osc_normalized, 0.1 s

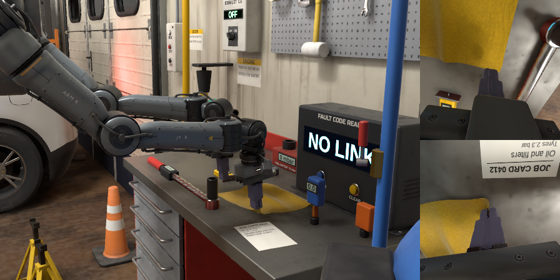R 661 -171 35, 11 2 -99, -97 -21 -11, 1. L 629 17 63, 9 2 -100, -97 -21 -9, 0. Base. Camera 180 -1297 493, 29 93 -22, 96 -29 0

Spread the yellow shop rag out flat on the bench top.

[-0.003, -0.014, -0.013, -0.003, 0.020, -0.001, 0.99, -0.006, -0.013, 0.002, -0.002, 0.021, 0.003, 0.15, 0.000, 0.000, 0.000]
